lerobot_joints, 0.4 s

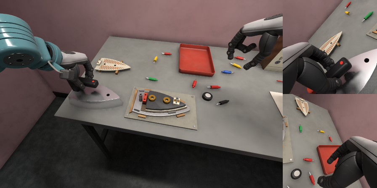R joints 144 79 -109 120 94 -67 18, 499 -321 970, 0 0 -100, 91 41 0, 21, tips 15 21 124, 15 72 125, 6 43 74. L joints 99 48 -77 121 60 -78 52, 546 149 886, 1 4 -100, -94 35 0, 20, tips 18 -28 124, 25 -63 125, 11 -62 125. Torso joints 160. Base. Camera 212 -8 1205, 63 -7 -77, -10 -99 0
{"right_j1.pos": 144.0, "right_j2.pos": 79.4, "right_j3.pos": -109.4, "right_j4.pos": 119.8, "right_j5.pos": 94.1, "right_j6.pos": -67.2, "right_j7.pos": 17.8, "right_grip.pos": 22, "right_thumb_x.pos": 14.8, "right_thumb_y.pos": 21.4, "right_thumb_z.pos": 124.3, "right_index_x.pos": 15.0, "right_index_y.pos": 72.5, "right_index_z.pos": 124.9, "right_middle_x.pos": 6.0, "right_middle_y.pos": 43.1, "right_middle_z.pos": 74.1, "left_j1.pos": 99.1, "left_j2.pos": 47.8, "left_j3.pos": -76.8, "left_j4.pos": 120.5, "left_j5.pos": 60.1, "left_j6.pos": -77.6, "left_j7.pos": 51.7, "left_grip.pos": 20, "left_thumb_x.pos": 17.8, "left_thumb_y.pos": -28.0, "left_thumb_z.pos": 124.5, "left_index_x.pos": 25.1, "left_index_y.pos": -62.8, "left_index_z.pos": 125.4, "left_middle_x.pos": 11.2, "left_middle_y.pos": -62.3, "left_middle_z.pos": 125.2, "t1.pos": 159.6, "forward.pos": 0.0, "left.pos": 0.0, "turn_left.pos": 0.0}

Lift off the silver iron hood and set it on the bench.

{"right_j1.pos": 140.2, "right_j2.pos": 68.3, "right_j3.pos": -111.0, "right_j4.pos": 132.7, "right_j5.pos": 75.2, "right_j6.pos": -70.1, "right_j7.pos": 60.4, "right_grip.pos": 23, "right_thumb_x.pos": 14.6, "right_thumb_y.pos": 21.5, "right_thumb_z.pos": 124.3, "right_index_x.pos": 14.8, "right_index_y.pos": 72.2, "right_index_z.pos": 124.9, "right_middle_x.pos": 5.7, "right_middle_y.pos": 43.3, "right_middle_z.pos": 73.7, "left_j1.pos": 98.9, "left_j2.pos": 47.9, "left_j3.pos": -76.8, "left_j4.pos": 120.5, "left_j5.pos": 60.0, "left_j6.pos": -77.4, "left_j7.pos": 51.7, "left_grip.pos": 25, "left_thumb_x.pos": 17.8, "left_thumb_y.pos": -25.2, "left_thumb_z.pos": 124.6, "left_index_x.pos": 25.4, "left_index_y.pos": -65.7, "left_index_z.pos": 125.5, "left_middle_x.pos": 11.6, "left_middle_y.pos": -64.1, "left_middle_z.pos": 125.4, "t1.pos": 160.1, "forward.pos": -0.1, "left.pos": -0.1, "turn_left.pos": 0.0}
